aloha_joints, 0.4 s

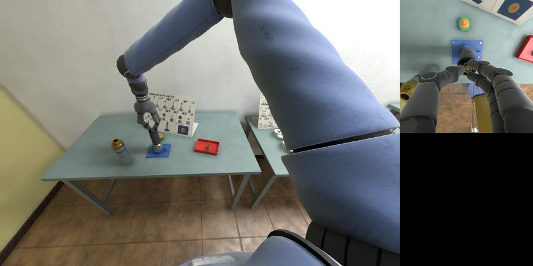R joints 122 3 -131 90 -51 32 -77, 808 79 211, 0 0 -100, -29 -96 0, 5, tips 0 -15 176, 15 13 178, -15 12 178. Torso joints 643. Base. Head -16 41. Camera 139 -26 706, 72 -21 -66, -28 -96 0
[2.129, 0.055, -2.280, 1.573, -0.894, 0.551, -1.339, 0.03, 0.000, -0.015, 0.176, 0.015, 0.013, 0.178, -0.015, 0.012, 0.178, 0.643, 0.000, 0.000, 0.000, -0.281, 0.716]

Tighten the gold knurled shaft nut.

[2.048, 0.105, -2.148, 1.543, -1.064, 0.488, -0.581, 0.00, 0.000, -0.009, 0.173, 0.015, 0.008, 0.176, -0.015, 0.005, 0.175, 0.643, 0.000, 0.000, 0.000, -0.278, 0.717]
